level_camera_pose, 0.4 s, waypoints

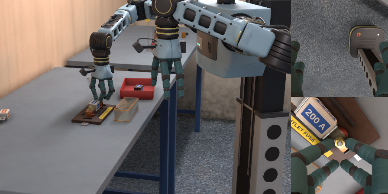R -166 564 1791, 0 100 0, -58 0 81, 14, tips 18 -14 130, 19 15 130, -19 9 129, -19 -9 128. L 57 360 1235, 0 100 0, -24 0 97, 112, tips 19 66 131, 19 -66 131, -19 -66 131, -19 66 131. Base. Camera 1466, 0 30 95, 100 0 0
R459641698500600500442500581014t500500500i500500500m500500500r500500500 L514590559500600500476500597112t500500500i500500500m500500500r500500500 B500500500

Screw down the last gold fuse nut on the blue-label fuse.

R454641700500600500401500483013i500499500
